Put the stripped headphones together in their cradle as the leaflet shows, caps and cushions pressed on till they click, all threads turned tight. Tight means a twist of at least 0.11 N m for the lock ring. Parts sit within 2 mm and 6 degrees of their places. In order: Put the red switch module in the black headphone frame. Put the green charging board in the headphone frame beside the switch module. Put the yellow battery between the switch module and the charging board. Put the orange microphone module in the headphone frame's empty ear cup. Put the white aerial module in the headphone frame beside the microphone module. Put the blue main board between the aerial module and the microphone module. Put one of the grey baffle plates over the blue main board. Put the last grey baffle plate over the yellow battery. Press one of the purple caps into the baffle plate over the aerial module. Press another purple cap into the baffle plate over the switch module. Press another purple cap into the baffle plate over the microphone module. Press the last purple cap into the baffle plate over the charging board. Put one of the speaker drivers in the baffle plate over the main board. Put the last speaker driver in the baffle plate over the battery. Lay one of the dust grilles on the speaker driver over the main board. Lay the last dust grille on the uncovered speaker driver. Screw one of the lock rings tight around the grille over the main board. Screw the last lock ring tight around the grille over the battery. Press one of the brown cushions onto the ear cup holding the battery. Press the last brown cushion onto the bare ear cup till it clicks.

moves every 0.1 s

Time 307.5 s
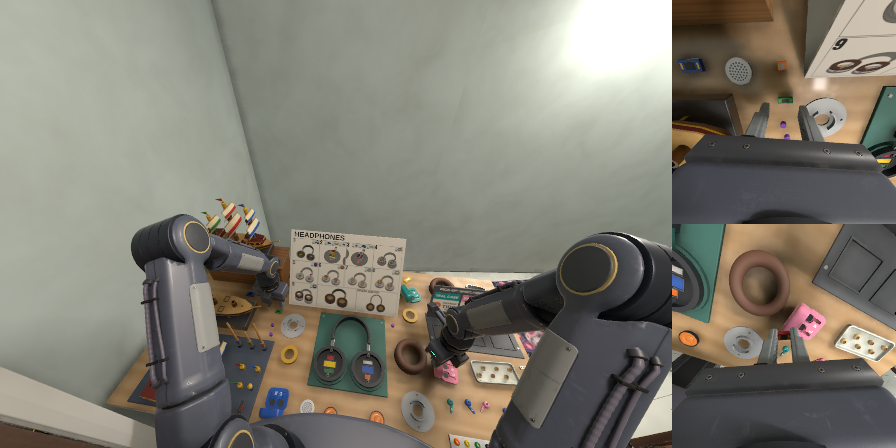C538 R569677316500600499592500539017e575545289 L442687365500600499597500476041e426565321

R437499507501514500500
R435500507500515500500
R436500507500514501500
R436500507500513501500
R437499507500513501500
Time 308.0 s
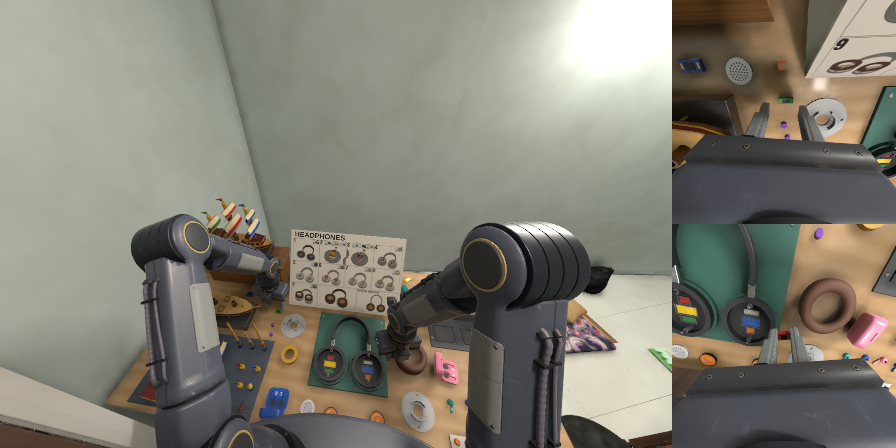C538 R536677320501600500599499515017e548545295 L442687365500600499597500476041e427565321

R436500508500513501500
R437500508501512501500
R439502507501510500500
R439506506500509500500
R449515505500507501500
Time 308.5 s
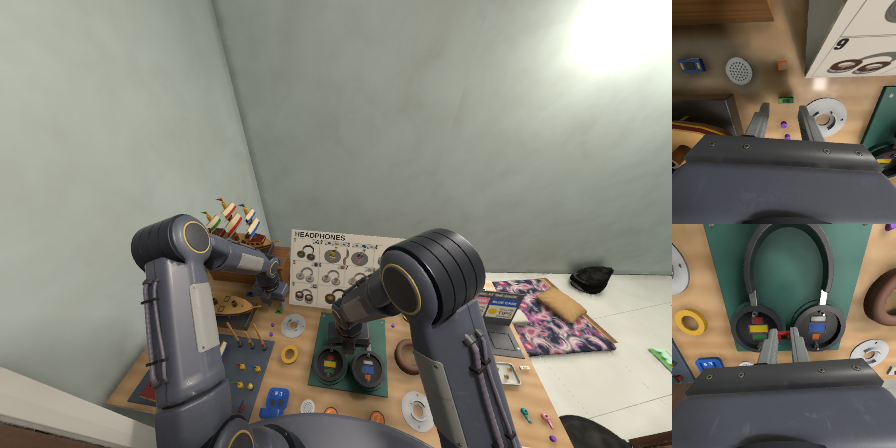C538 R504679323501600500600499494017e524550294 L442687365500600499597500476041e427565321

R464525504500506501500
R482527502500504501500
R494521501
R500513500
R501507499501500500500
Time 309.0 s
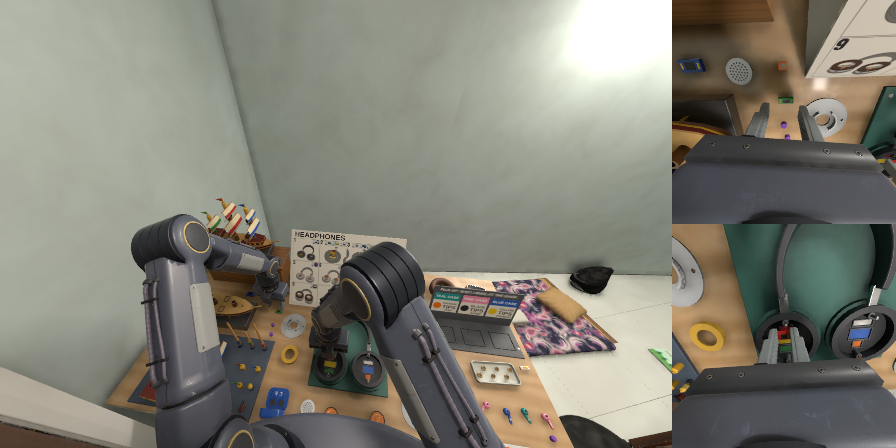C538 R493690325500600499599500488017e514560298 L442687365500600499597500476041e427565321

hold
hold
hold
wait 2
R502500499
R503500498
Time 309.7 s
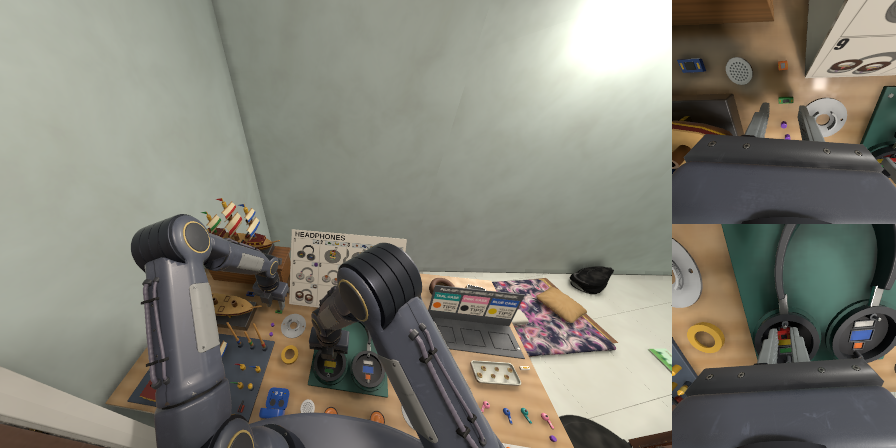C538 R494690324500600500599500488017e513560298 L442687365500600499597500476041e427565321

hold
hold
hold
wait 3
R501502499 L503511499501500500500
R501505498 L504523499
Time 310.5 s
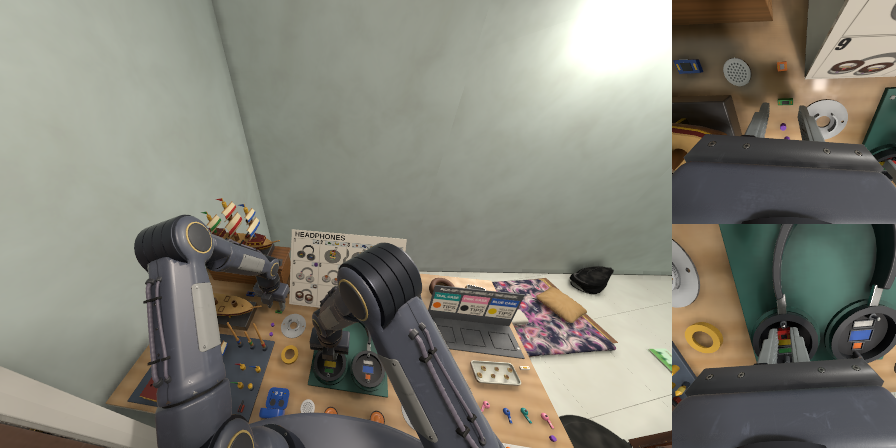C538 R494691324500600500599500488017e513560299 L442690365500600500597500476041e427566322

R501506498 L503524499
R501505499 L501517500
R501503499 L501509499
R501503499 L501504499
hold
